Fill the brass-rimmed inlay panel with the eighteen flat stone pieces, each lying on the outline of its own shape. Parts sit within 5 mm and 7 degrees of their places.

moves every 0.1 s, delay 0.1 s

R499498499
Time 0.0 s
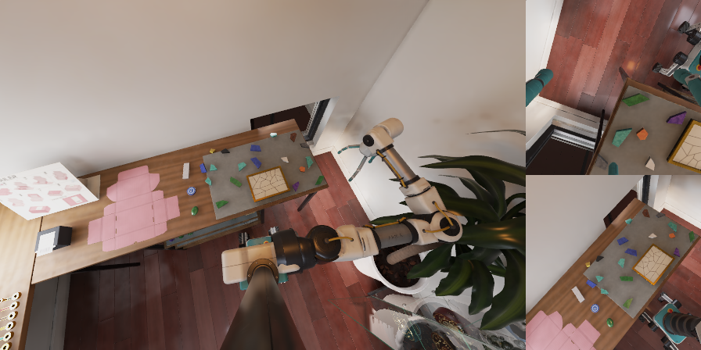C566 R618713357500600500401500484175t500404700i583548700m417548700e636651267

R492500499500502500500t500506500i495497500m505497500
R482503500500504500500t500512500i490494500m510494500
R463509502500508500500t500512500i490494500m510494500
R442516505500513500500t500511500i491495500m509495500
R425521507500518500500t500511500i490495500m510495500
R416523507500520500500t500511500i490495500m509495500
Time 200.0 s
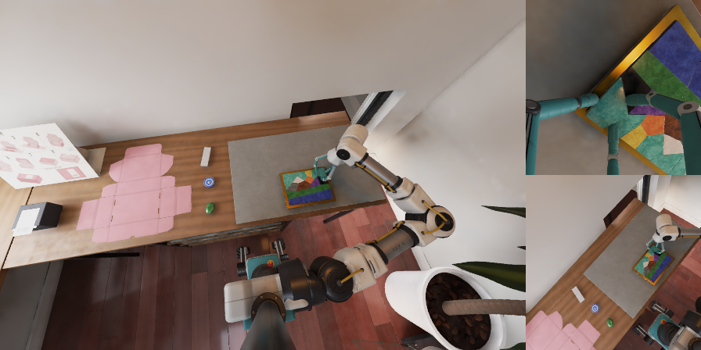C567 R572708342488599495409487461043t500470699i523513699m476513699e633650271

Rt500499500
Rt500501500m498501500
hold
R499497498
R499489498m499501500
R499481498i501501500
R499480499t500499500i503502500
hold
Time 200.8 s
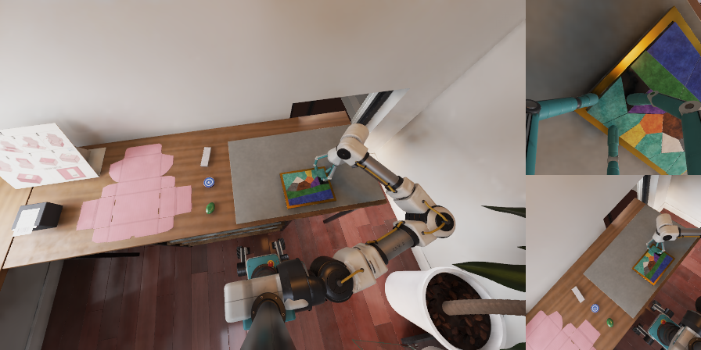C567 R572706342488599495409487461047t500470699i525514699m473515699e633650271

hold
R499497499
hold
hold
R499486493t500493500i506503500m494504500
R499473486501500498500t500488500i510506500m490506500
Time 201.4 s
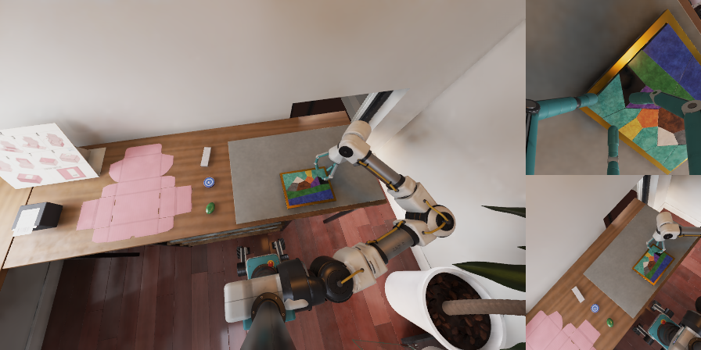C567 R572703342488599495409487461050t500469699i527515699m473515699e632649272

R498462474502500496500t500486500i512507500m488507500
R498457464503500494500
R498456457503500493500
R498456454503500493500
R499456460502500493500
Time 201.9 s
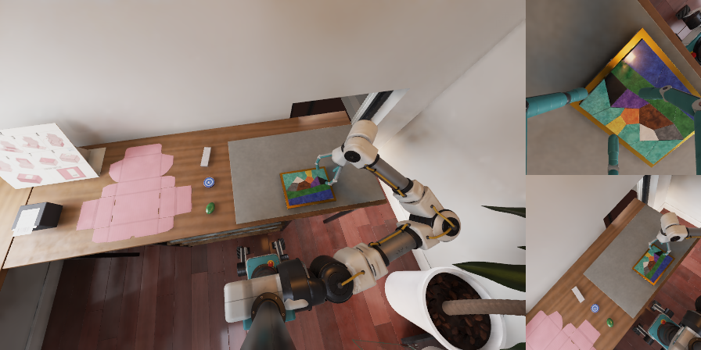C567 R572690332494600498408494461079t500454699i540523699m460523699e634647268

R499459469
R499469481501500497500
R498481490500500498500
hold
hold
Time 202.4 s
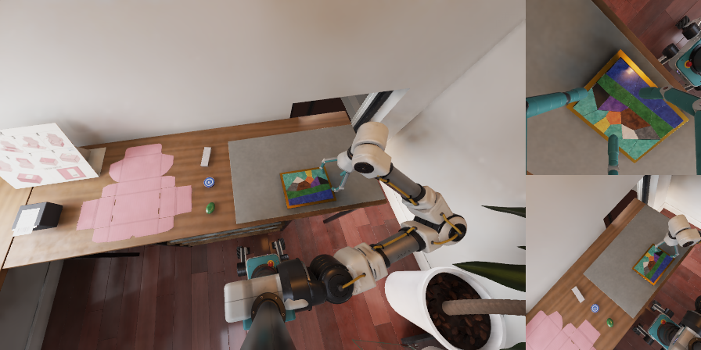C567 R572677323500600500408500461080t500454699i540523699m460523699e634644268

hold
hold
hold
hold
hold
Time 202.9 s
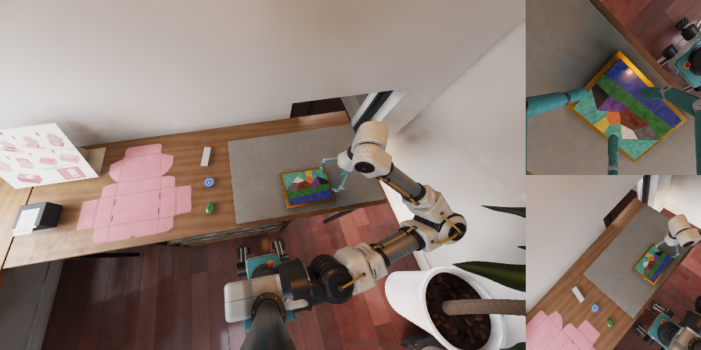C567 R572677322500600500408500461080t500454699i540523699m460523699e634644268

hold
hold
hold
hold
hold
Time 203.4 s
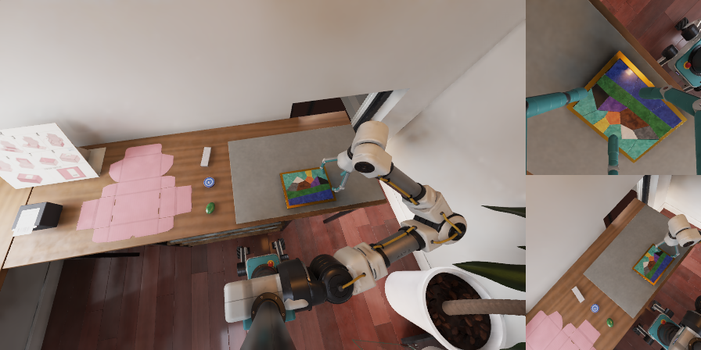C567 R572677322500600500408500461080t500454699i540523699m460523699e634644268

done
